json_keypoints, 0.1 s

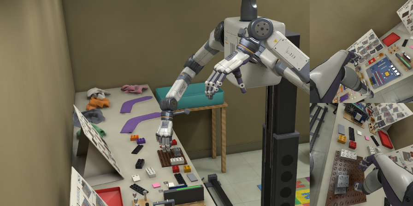R 403 -170 54, -1 0 -100, 46 89 0, 40, tips 15 19 124, 24 74 126, 7 74 126, -10 41 64, -21 39 58. L 311 451 537, 0 0 -100, -100 0 0, 96, tips 15 12 123, 21 -106 124, 4 -106 125, -13 -107 122, -28 -104 102. Base. Camera 715 1605 948, -14 -93 -34, -98 17 -7
{"right": {"points": [403.3, -169.9, 174.2, 388.8, -196.9, 54.3, 416.3, -143.1, 54.1], "thumb": [15.4, 18.6, 123.9], "index": [24.1, 74.2, 125.8], "middle": [6.7, 73.9, 125.5], "ring": [-9.9, 40.8, 63.7], "little": [-21.5, 39.1, 57.6]}, "left": {"points": [310.7, 450.6, 657.1, 252.7, 450.7, 537.1, 368.7, 450.6, 537.1], "thumb": [15.0, 12.0, 123.1], "index": [21.1, -105.7, 124.2], "middle": [4.0, -106.2, 125.3], "ring": [-12.6, -106.9, 121.5], "little": [-28.1, -104.4, 102.2]}, "base": [0.0, 0.0, 0.000]}

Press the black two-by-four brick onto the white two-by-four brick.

{"right": {"points": [422.9, -165.3, 174.2, 403.7, -189.2, 54.3, 440.5, -141.3, 54.1], "thumb": [15.5, 18.5, 124.0], "index": [24.1, 74.1, 125.9], "middle": [6.7, 73.8, 125.6], "ring": [-9.9, 40.8, 65.2], "little": [-20.6, 39.1, 58.9]}, "left": {"points": [310.5, 450.5, 656.9, 252.6, 450.6, 536.9, 368.6, 450.6, 537.0]}, "base": [0.0, -0.2, 0.000]}
